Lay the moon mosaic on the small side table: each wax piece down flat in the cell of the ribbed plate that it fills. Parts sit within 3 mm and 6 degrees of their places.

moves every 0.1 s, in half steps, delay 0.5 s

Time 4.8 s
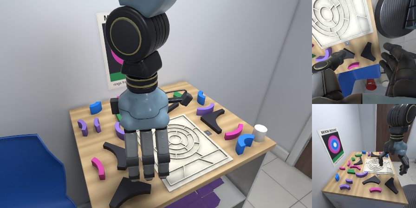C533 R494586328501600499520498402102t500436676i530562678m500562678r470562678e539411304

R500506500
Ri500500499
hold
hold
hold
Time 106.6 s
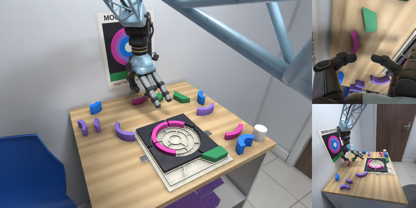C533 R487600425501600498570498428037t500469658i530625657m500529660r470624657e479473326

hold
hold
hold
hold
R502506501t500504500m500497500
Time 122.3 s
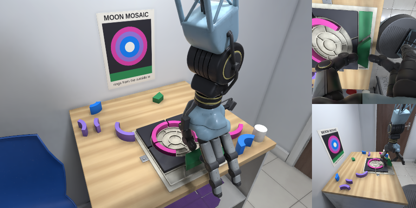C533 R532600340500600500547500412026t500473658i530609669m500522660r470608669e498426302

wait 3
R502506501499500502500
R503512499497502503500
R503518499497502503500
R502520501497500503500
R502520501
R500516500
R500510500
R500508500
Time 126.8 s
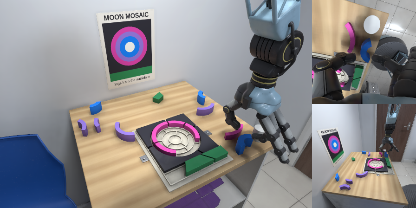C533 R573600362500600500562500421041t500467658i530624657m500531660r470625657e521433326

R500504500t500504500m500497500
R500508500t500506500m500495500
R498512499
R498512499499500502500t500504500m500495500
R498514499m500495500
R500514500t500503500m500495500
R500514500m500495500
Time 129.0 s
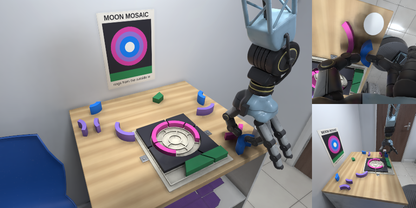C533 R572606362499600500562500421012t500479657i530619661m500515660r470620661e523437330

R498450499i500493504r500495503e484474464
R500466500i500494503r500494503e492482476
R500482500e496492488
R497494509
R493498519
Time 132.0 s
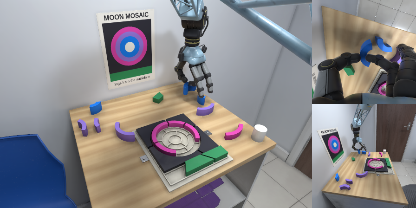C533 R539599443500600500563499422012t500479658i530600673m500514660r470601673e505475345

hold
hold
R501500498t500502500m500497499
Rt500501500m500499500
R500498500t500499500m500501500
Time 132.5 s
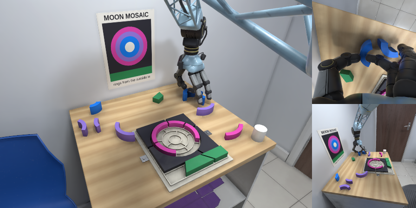C533 R539606443500600500563500422012t500479658i530600673m500514660r470601673e505479347

hold
R500494500t500498500m500502500
R500490500t500497500i500504498m500504500r500504498
R498480499t500495500i500513493m500508500r500513492e494492493
R494474498t500492500i500518489m500510500r500518488e494488493
R479476494500494500500t500490500i500517489m500511500r500516489e487486489
R460486492500488500500t500489501i500511491m500512500r500511492e480488484
R435496486500480500500t500491502i500506495m500510500r500507495e469492480
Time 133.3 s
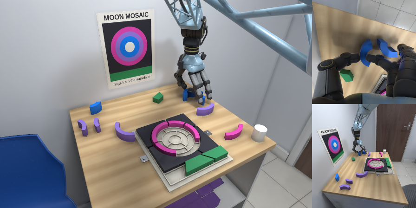C533 R539606443500600500563500422014t500478658i530600673m500515660r470601673e505479347

R415498483500474500500t500495501i500504496m500506500
R401498480500472500500t500498499
R401500480500472500500r500501499
R415500483500474500500i500505496
R437500487500480500500
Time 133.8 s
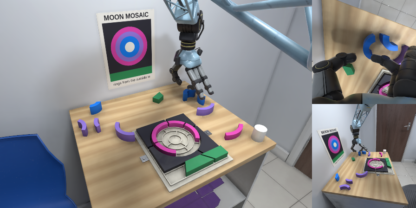C533 R533601441500600500567500426041t500466658i530620661m500530660r470622659e503476345

R462500492500488500500i500503497
R481502495
hold
hold
hold
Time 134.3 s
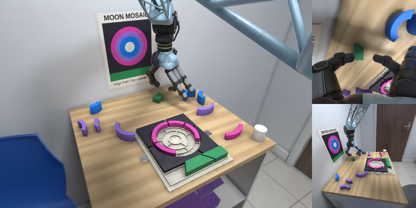C533 R510601437500600500583500444048t500463658i530623658m500534660r470623659e493473338

hold
hold
hold
hold
R500506500t500503500m500497500
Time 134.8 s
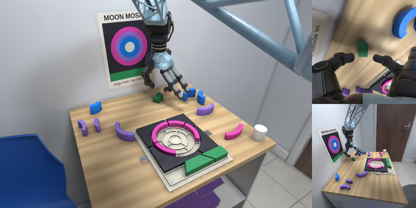C533 R506601436500600500585500447048t500463658i530625657m500534660r470623659e491473336

R498516499t500505500m500495500
R498526499497500501500
R498530499m500495500
R500530500t500505500m500495500e495524507
R500528500t500505500m500495500
R500520500m500495500
R500512500t500504500m500495500
Rm500495500
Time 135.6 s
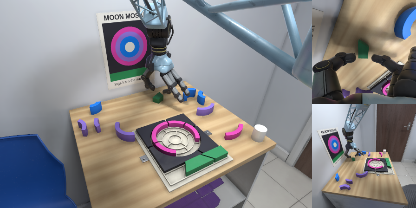C533 R506605436500600499585500447040t500467658i530625657m500530660r470623659e491475337

Rt500503500m500495500
Rt500499499i500499501m500498499
Rt500501499i500494505m500496498r500499501
R500502500i500493506m500497498r500496503
Rt500503499i500492506m500496499r500495504
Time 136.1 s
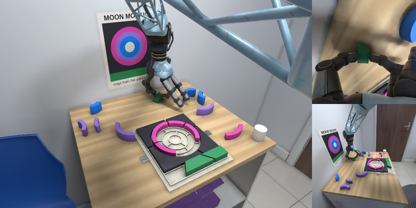C533 R506610436500600499585500447027t500472658i530625657m500523660r470623659e491480339

R500500500i500492506r500495504
R500496500i500492506r500494505
R500488500i500493505r500494504
R500470500r500497502
R501456498
R501452492500502500500i500498501r500497502
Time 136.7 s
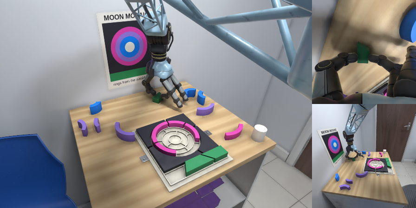C533 R506610436500600499585500447026t500472658i530618662m500521660r470619662e491480339

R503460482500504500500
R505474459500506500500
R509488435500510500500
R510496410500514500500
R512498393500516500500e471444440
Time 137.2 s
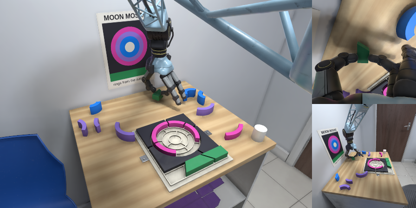C533 R506605436500600499585500447026t500472658i530609669m500521660r470613666e491476337

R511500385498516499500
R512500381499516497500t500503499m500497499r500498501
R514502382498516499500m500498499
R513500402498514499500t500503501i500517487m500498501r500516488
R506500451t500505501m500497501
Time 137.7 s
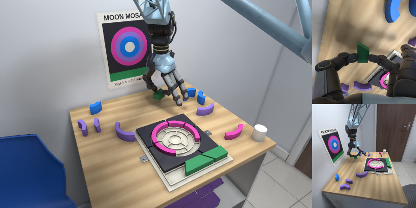C533 R507599423499600500581501441026t500472658i530608670m500521660r470610669e488464329

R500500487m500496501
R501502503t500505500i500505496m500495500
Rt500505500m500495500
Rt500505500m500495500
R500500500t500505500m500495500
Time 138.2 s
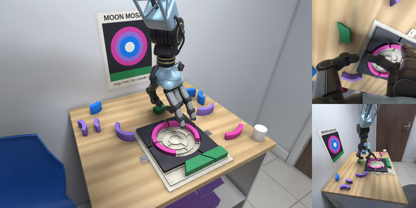C533 R510599393499600501572501430017t500476657i530611667m500516659r470612667e484449313

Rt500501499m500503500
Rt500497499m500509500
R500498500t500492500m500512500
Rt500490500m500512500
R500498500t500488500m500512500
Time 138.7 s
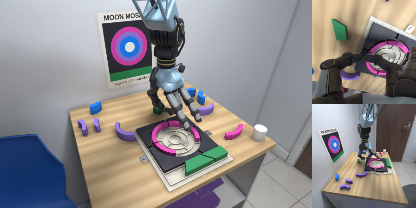C533 R510599391500600500571500430004t500483658i530625657m500510660r470625657e483448313

R500496500t500488501m500512500
Rt500488501m500512500
R500494500t500491501
R500494500
hold
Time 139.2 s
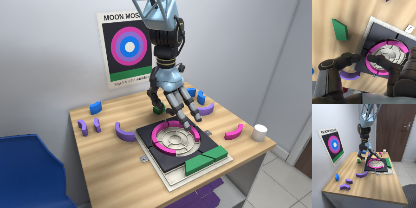C533 R510599391500600500571500430017t500479658i530625657m500519660r470625657e483448313

Rt500499499
hold
hold
hold
hold
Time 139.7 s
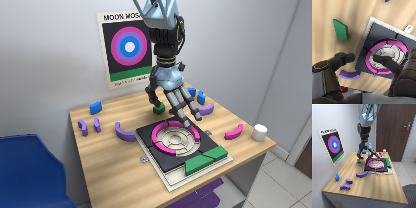C533 R510598391500600500571500430047t500464658i530625657m500534660r470625657e483448312

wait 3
R500498500500496500500
R499498502500490500500
R500500506503476499500
R498500510503460499500
R498498516503438497500
R497498520505420498500
R496500522505410498500
R496500522504408500500
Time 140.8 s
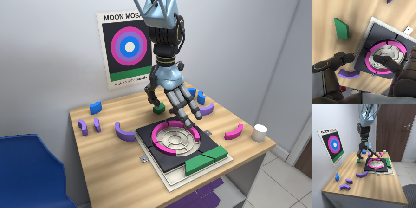C533 R510597392500600500575500434048t500463658i530625657m500535660r470625657e484447312

R496500522506406500500
R497500525506406500500e558482528
R497498525506406502500e563484532
R496500522503404503500e570486535
R498500523505404504500e575490539
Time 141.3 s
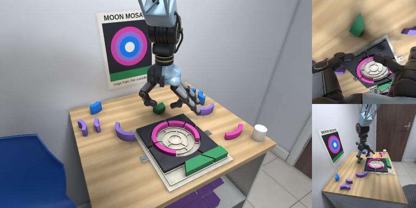C533 R509598396500600503600500494048t500463658i530625657m500535660r470625657e491444316

R499500525504406506500e575496539
R497498525502406505500e573504540
R497500525500406504500
R497500525500406506500
R497500525498406506500
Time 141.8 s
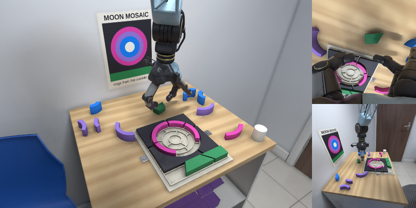C533 R508598403494600505568500574048t500463658i530625657m500535660r470625657e507439324

R497502526498408506500
R495508524496414505500
R497510518497430503500
R497512514499448504500
R497508507499470502500
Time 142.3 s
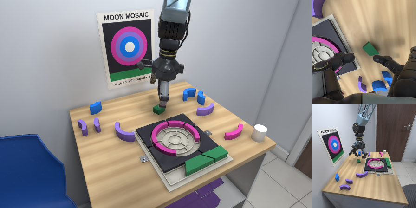C533 R506597409487599498486500599048t500463658i530625657m500535660r470625657e525441334

R499506504499486502500
R499502502500494500500
hold
hold
hold
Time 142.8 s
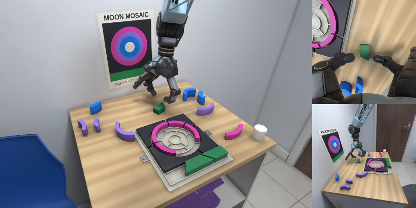C533 R505599414488599488429500570048t500463658i530625657m500535660r470625657e535448343

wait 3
R500508500t500503500m500496500
R500518500t500504500m500495500
R500528500m500495500
R500532500498498499500t500503500m500495500
R500532500t500506500m500495500
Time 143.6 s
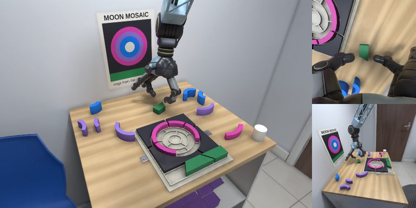C533 R505600414489598487426500567048t500463658i530625657m500535660r470625657e535450344

R500528500500500500500m500495500
R500520500m500495500
R500512500t500503500m500495500
R500506500t500503500m500495500
Rt500503500m500501500
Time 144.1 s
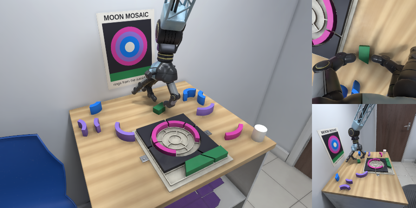C533 R505606414489598486426501567038t500467658i530625657m500528660r470625657e535453346

Rt500499500m500499500
Rt500500499i500494505m500496498r500497503
Ri500493506r500494505
Rt500502499i500492506r500493506
R500500500i500492506m500497500r500494505
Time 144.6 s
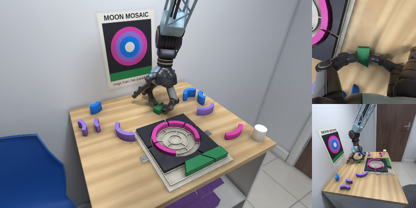C533 R505610414489598486426501567027t500472658i530625657m500522660r470625657e534457348

R500496500i500492505r500494505
R500488500i500494504r500496503
R500472500t500503499i500495504m500496499r500498501
R501456498
R502454490e497466480
R503462480500502500500
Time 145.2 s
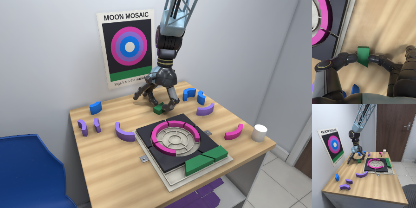C533 R505610414489598486426501567026t500472658i530616664m500521659r470618663e534457348

R505476457500506500500
R508490433500508500500
R512498406498512499500
R514498388498514499500
R518498378500514500500
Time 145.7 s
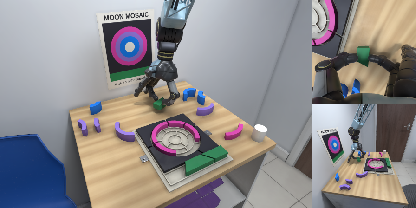C533 R505602414489598487426501567026t500472658i530609669m500521660r470609669e535451345

R516498376500514500500
R516500376499516502500
R515502375497516501500
R516500376498514499500
R516500378498514499500
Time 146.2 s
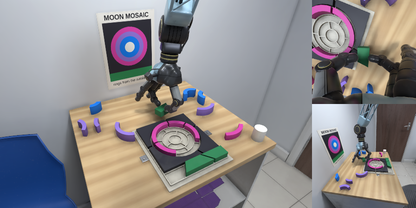C533 R507599394488598488432501573026t500472658i530608669m500521660r470609670e536438336

R517502380498514499500
R519504387498514499500
R512506406498510499500
R507506430500508500500
R505506459
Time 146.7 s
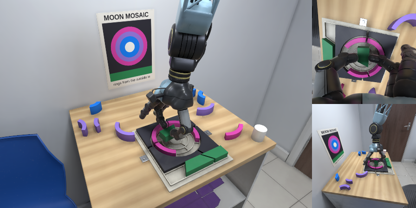C533 R512599361486598490443500582026t500472658i530608669m500521660r470609670e540425324

R503502480497502501500
R503502493
R501500498
hold
hold
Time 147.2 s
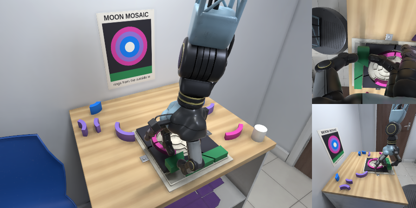C533 R515600335485599492452500588026t500472658i530608669m500521660r470609670e544420318

hold
hold
hold
hold
hold
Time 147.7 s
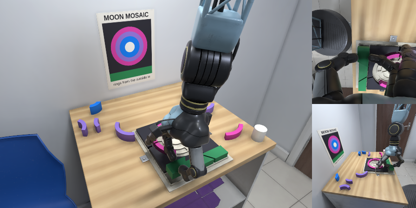C533 R515600332485598492453500588026t500472658i530608669m500521660r470609670e545420318

R500500500503500499500
hold
R497504501504500500500
R499510502507500498500
R499518502
R498520499
R500518500502500501500t500502500m500495498
R500514500
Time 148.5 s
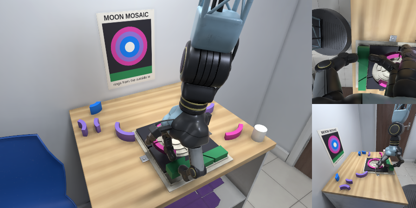C533 R515601332485599493453499588026t500472658i530608669m500521660r470609670e544419318

R500510500
R500508500
R500508500
R500506500
R500506500
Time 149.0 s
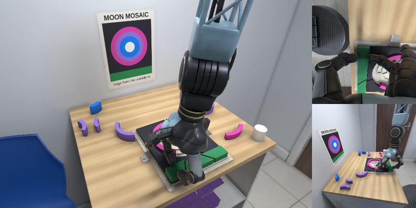C533 R515605332486599496453497588026t500472658i530608669m500521660r470609670e544423322

hold
hold
R502502501
hold
hold
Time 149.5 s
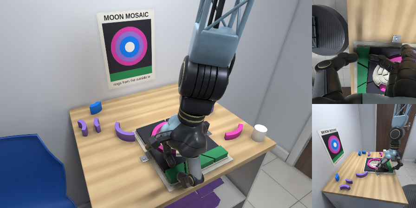C533 R515607332485599496453496588025t500472659i530608669m500521660r470609670e544425324

R500502500
hold
Rm500497498r500505496
Rt500501500m500499500r500502499
R500500500t500499500m500501500r500501500
hold
R500498500t500498500m500501500
R500494500t500498500m500502500
R500488500t500497500i500503498m500505500r500504497
R502476501500502500500t500496500i500509493m500507500r500508494
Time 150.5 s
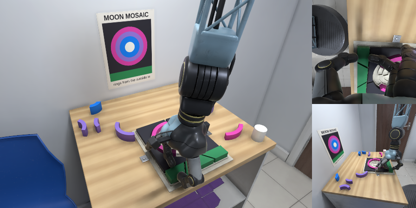C533 R515607332485599496453496588026t500472658i530608669m500521660r470609670e544425325

R504466501500506500500t500498500i500512491r500506495
R512468507500518500500i500511491r500512490
R524476515499534497500t500501500i500508494r500511491
R541488528499558497500i500505496r500510492
R552494537500578496500r500506495
R564498545500592496500r500505496
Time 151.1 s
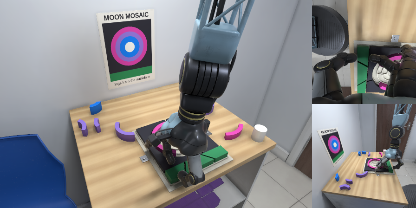C533 R515605333485599497454496589034t500469658i530611667m500526660r470609669e545423322

R567500550500600496500i500502498r500505496
R570500552498604495500e472502496
R570500552497604497500r500505495e446506495
R568498553497604497500r500504496e429512497
R568498553497604497500r500504496
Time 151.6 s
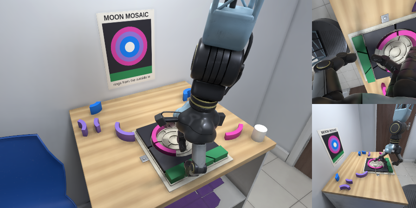C533 R523599338487599502493497600037t500469658i530623658m500529660r470617664e547418316

R568500551495600496500
R565500550494596498500
R563500549496594499500
R565500548496592499500
R565500548496592500500r500505496
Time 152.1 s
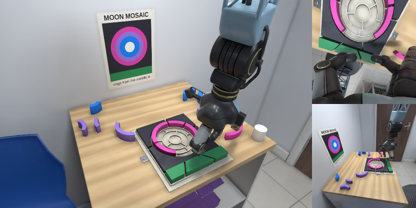C533 R542599351495600507577499564037t500469658i530622659m500529660r470621661e539419316

R565500550497594503500
R559502543497584501500r500503497e471552536
R548504533497566501500e480544531
R530504522499544502500e490530522
R519502513502522501500e498514512
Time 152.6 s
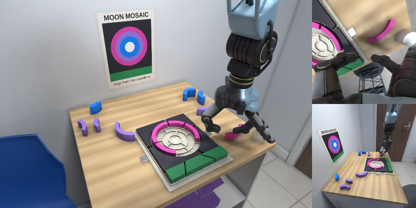C533 R559599364501600503598500480037t500469658i530622659m500529660r470621660e521428321

R507500505500508500500e500504504
R502500501500502500500
hold
hold
hold
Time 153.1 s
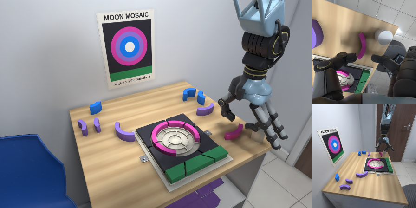C533 R573600374500600500564500423037t500469658i530622659m500529660r470625657e515440329

hold
hold
R500504500t500502500i500502498m500497500
R498512499t500505500m500495500
R500520500m500495500
R500524500t500504500m500495500
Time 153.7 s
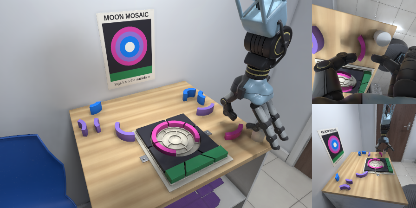C533 R574600374500600500560500420037t500469658i530622659m500529660r470625657e516441330

R500526500t500503500i500503497m500495500
R498526499t500503500m500495500
R498522499t500503500m500495500
R500518500t500504500m500495500
R502514501t500504500m500495500
R500510500t500504499m500495499
